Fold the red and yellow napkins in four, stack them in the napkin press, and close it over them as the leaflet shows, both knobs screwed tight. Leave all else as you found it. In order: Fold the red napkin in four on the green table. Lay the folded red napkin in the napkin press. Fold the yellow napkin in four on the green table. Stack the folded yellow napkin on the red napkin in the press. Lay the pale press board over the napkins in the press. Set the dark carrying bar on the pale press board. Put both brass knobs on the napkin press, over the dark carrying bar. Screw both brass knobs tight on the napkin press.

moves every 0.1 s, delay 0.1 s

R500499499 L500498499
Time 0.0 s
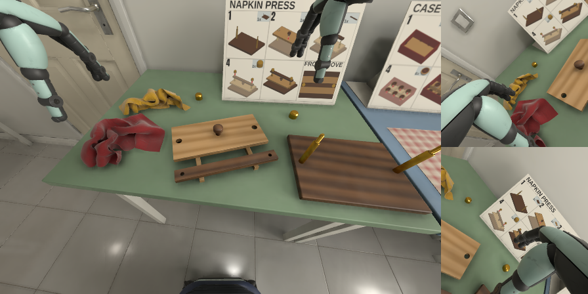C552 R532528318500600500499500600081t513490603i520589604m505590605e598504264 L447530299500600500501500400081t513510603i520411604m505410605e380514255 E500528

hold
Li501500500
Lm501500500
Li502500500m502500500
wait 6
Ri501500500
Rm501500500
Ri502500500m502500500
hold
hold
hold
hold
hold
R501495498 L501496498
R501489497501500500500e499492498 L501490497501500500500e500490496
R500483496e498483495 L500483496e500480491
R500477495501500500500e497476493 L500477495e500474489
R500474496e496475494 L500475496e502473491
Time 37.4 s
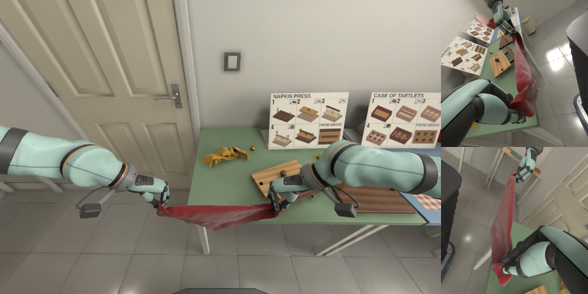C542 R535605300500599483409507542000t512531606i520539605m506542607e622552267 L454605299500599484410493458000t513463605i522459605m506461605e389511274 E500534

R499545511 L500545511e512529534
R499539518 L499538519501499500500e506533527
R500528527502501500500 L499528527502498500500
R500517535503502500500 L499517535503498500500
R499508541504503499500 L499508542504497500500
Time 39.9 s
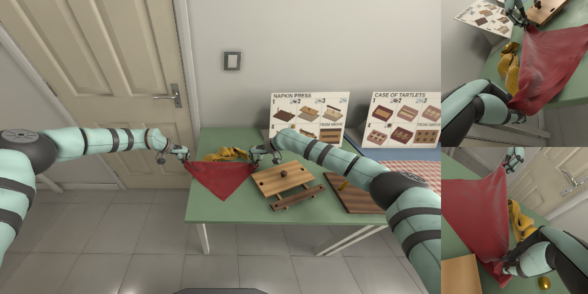C542 R534629366500600500418500557000t512531606i520539605m506542607e592573293 L454629366500600500418500443000t513463605i522459605m506461605e403549299 E500534

hold
L502498498t501482493m498508496
L504499497t500493497i498500499m499499498
L505500497t500511500i499487501m501484500
L505499497t500520499i499479500m501479501
L505499497t500518500i499480500m501479501
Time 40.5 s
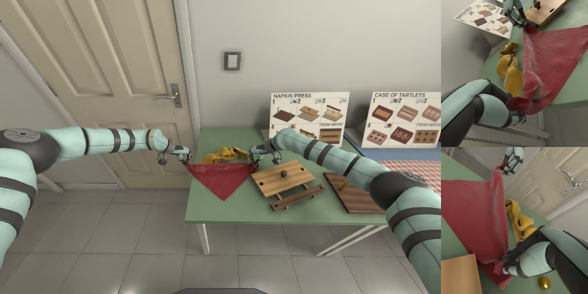C542 R535629366500600500418500557000t512531606i520539605m506541607e592573293 L455630366500600500418500443000t513466605i521454606m506453605e403549299 E500534

L505499497t500515499i499487499m499487500
L504500497i499494499
L504500497
R500498499 L505500497
L505499497
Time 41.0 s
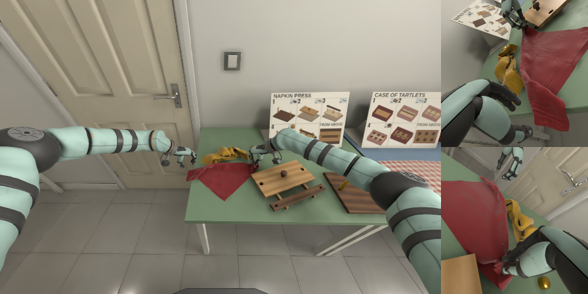C542 R535629367500600500418500557000t512531606i520539605m506541607e592573293 L458630365500600500418500442035t513485604i520437605m505436605e405548300 E500534

L505499497
L505499497
L506498495
L508496491
L513491483
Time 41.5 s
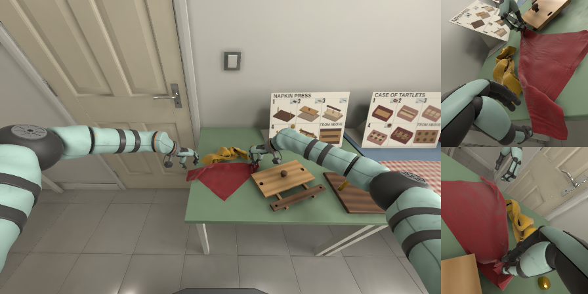C542 R535629367500600500418500557000t512531606i520539605m506541607e592573293 L461631363500600500418500442036t513485604i520437605m505436605e406547300 E500534

L518486475
L522484469500503500500
L524486468500508500500
L524493473499516500500
L523500479499523500500
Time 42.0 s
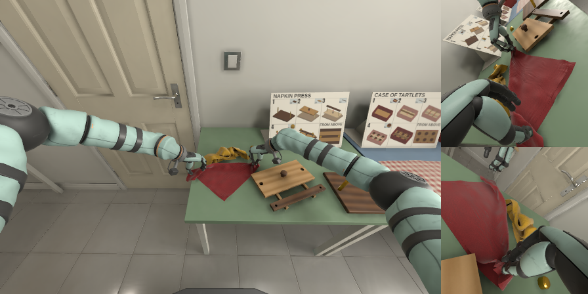C542 R534629367500600500418500557000t512531606i520539605m506541607e592573294 L473625348500600500411500454036t513485604i520437605m505436605e409535300 E500534

L521504484500527500500
L520506486500530500500
L520507486499530499500
L521506486500530499500
L522506486500530500500
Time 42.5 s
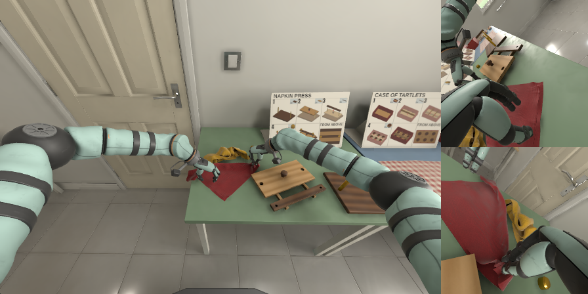C542 R535629367500600500418500557000t512531606i520539605m506541607e592573293 L485628340500600500400500507036t513485604i520437605m505436605e413551303 E500534

L520506486500528500500
L512503491500517500500
L503500497500506500500
L499499499
hold
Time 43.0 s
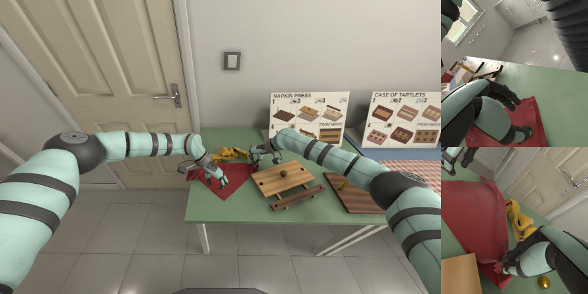C542 R534629367500600500418500557000t512531606i520539605m506541607e592573293 L490630337500600499406500534036t513485604i520437605m505436605e420555305 E500534

hold
hold
L499499498
hold
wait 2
L499509501500498498500
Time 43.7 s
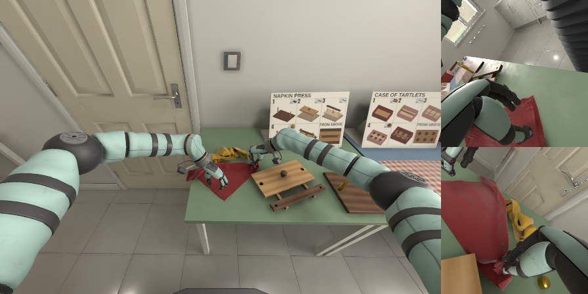C542 R534629367500600500418500557000t512531606i520539605m506541607e592573293 L490631337500600499406500534036t513485604i520437605m505436605e420555305 E500534

L499519502499497496500
L499519501499498497500
L499514500500499498500
L499510500
L500507499t500503501i500497501m500498500
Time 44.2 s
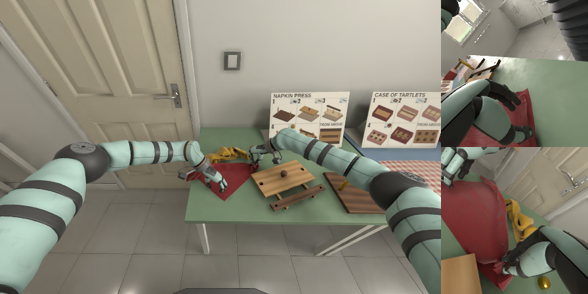C542 R535629367500600500418500557000t512531606i520539605m506541607e592573293 L490639338504600498405504531036t513485604i520437605m505436605e420562304 E500534

L501503498
L502501498t499503500m500498500
L502501498t499505500i500497500m500497500
L502501498t500503500i500499500m500498500
L502501498t500506500i500496500m500495500
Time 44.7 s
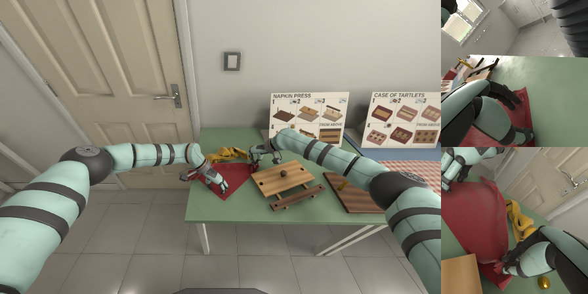C542 R535629367500600500418500557000t512531606i520539605m506541607e592573294 L491641338504600499405504531044t513489604i520433606m505433605e421564305 E500534

L502501498t500504500i500498500m500498500
L502501498t499507500i500494500m500495500
L502501498t499505500i500497500m500498500
L501501498t499508500i500494500m500494500
L501501498i500497500m500497500
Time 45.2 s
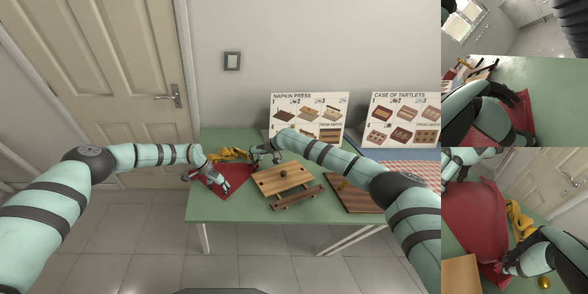C542 R534629367500600500418500557000t512531606i520539605m506541607e592573294 L493641337504600499405504531055t513495605i520428606m505428605e422564305 E500534

L502501498t500509499i500495500m500494500
L502501498t500508499
L501501499t500509499i500495500m500494500
L501501498
L502500498t500507499i500495500m500494500
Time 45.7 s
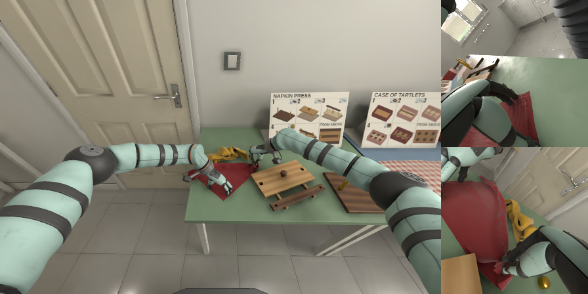C542 R534629367500600500418500557000t512531606i520539605m506541607e592573294 L494641337503600499405504531071t512505604i520422606m505422606e423564305 E500534

L502500498i500495500m500494500
L502500498t501505498i499495499m500492499
L501500498m500493499
Lt501501499
L500499498t501499500m500499500
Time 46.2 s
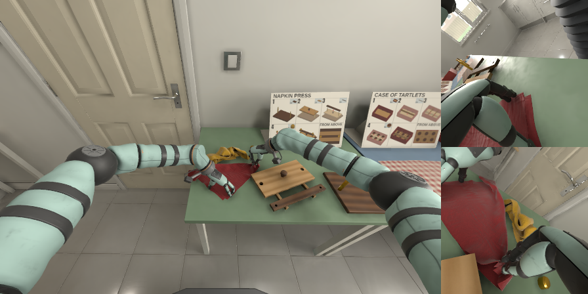C542 R534629367500600500418500557000t512531606i520539605m506541607e592573293 L495641336504600499405504531081t512512602i520416606m505412605e424564305 E500534

Lt501498501i501497499m500502501
Lt501497502m500503501
L499499499500499500500t501496501i501496498
L500498499501499503500t502494501
L501497498502500505500t502494502i500495498m500501500
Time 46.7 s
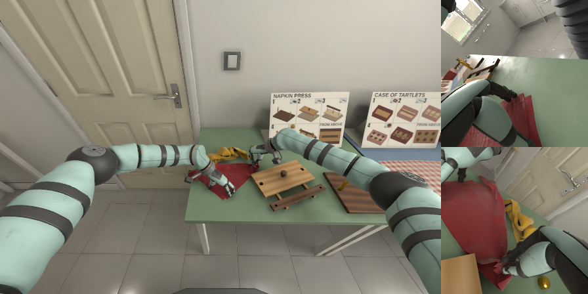C542 R535629367500600500418500557000t512531606i520539605m506541607e592573293 L496641336503600499405503530081t512511603i520416606m505413605e424564305 E500534

L502498496502500505500t501495502i500495498
L504498495501500503500t499499501i500495497
L506499494t499501500i500497499
L508499493500500501500i500499500
L508499493
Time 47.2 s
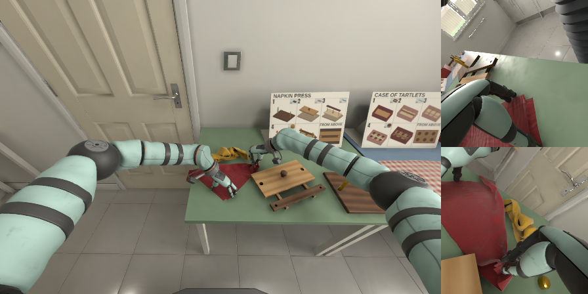C542 R534629367500600500418500557000t512531606i520539605m506541607e592573293 L498641335498600501405498530080t513507604i520415606m505415605e426561306 E500534

L507500493
L504500495
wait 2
Lm501499500
L500499499t500499500i500501500
L500495498i500499500
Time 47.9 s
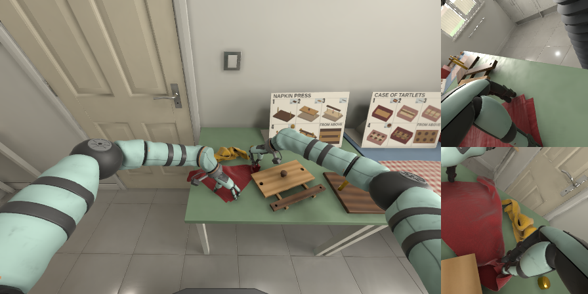C542 R535629367500600500418500557000t512531606i520539605m506541607e592573293 L500641333497600501405497530080t513507604i520414605m505415605e428560306 E500534

L500491498t500497500i500501500m500503500
L499492498500501500500t500492500i500506500m500509500
L499496498500501499500t499487500i500511500m499512500
L499498498t499488500i500510500m500512500
L499498497499501499500t500495500i500508500m500505500
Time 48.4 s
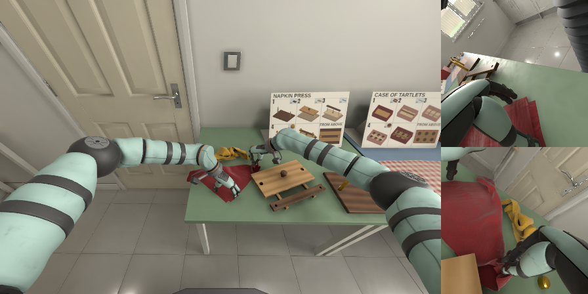C542 R534629367500600500418500557000t512531606i520539605m506541607e592573293 L500638333498600501405498531061t513497605i520423606m505424605e427559306 E500534

L499498497t500497500i500503500m500504500
L499499497500501499500i500503500
L499499497500501498500t500496500i500499500
Lt500499500i500500499
L499499497t500498500m500502500
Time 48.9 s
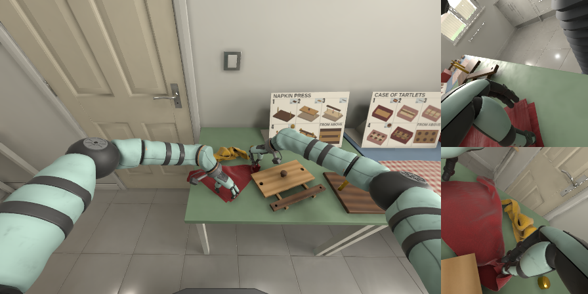C542 R534629367500600500418500557000t512531606i520539605m506541607e592573293 L500638332500600500406500533050t513491605i520428606m505429605e426560306 E500534

L499499497500501499500t500501500i500502500m499500500
L499499497499501498500m500499500
L499501498m500499500
L500505498
L500507498t500503500i500497500m500498500
